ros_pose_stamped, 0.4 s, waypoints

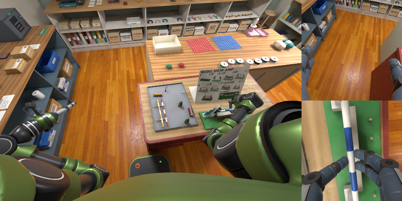R 392 -693 113, -9 -20 -98, -100 2 9, 7, tips 0 -13 145, 12 11 147, -12 11 146. L 419 399 409, 81 14 -58, 17 -98 0, 126, tips 0 75 145, 12 -74 147, -12 -74 147. Base. Camera 100 -12 904, 51 -8 -86, -16 -99 0
right_pose: {position: {x: 0.3916, y: -0.6929, z: 0.1128}, orientation: {x: 0.698, y: -0.707, z: 0.038, w: 0.103}}
right_gripper: {position: 0.0071}
right_thumb: {thumb_x: 0.0000, thumb_y: -0.0129, thumb_z: 0.1452}
right_index: {index_x: 0.0115, index_y: 0.0113, index_z: 0.1473}
right_middle: {middle_x: -0.0115, middle_y: 0.0112, middle_z: 0.1462}
left_pose: {position: {x: 0.4195, y: 0.3987, z: 0.4086}, orientation: {x: -0.884, y: -0.078, z: -0.459, w: 0.040}}
left_gripper: {position: 0.1261}
left_thumb: {thumb_x: 0.0000, thumb_y: 0.0752, thumb_z: 0.1454}
left_index: {index_x: 0.0115, index_y: -0.0741, index_z: 0.1465}
left_middle: {middle_x: -0.0115, middle_y: -0.0741, middle_z: 0.1465}
base: {forward: 0.0000, left: 0.0000, turn_left: 0.000}

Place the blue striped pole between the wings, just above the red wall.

right_pose: {position: {x: 0.3923, y: -0.6930, z: 0.1028}, orientation: {x: 0.698, y: -0.707, z: 0.038, w: 0.102}}
right_gripper: {position: 0.0000}
right_thumb: {thumb_x: 0.0000, thumb_y: -0.0045, thumb_z: 0.1423}
right_index: {index_x: 0.0115, index_y: 0.0036, index_z: 0.1448}
right_middle: {middle_x: -0.0115, middle_y: 0.0046, middle_z: 0.1435}
left_pose: {position: {x: 0.4193, y: 0.3989, z: 0.4086}, orientation: {x: -0.884, y: -0.078, z: -0.459, w: 0.040}}
base: {forward: -0.0002, left: -0.0004, turn_left: 0.000}
